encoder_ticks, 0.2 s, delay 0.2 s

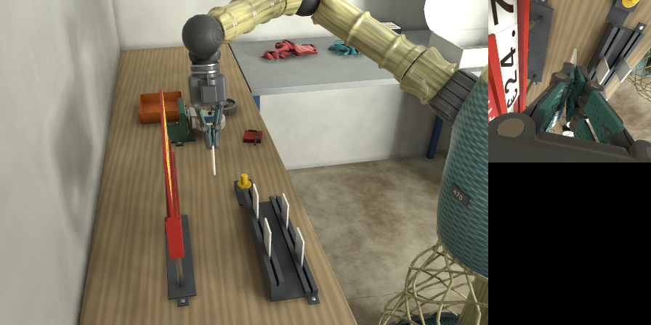R joints 126 50 66 102 -58 -78 -41, 725 -211 244, 1 26 -97, -100 5 1, 3. Torso joints 574. Camera 852 671 762, -19 -82 -55, -97 23 -1
3477,2618,2795,3210,1392,1158,1584,3,574

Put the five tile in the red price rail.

3474,2663,2785,3133,1384,1101,1478,0,575
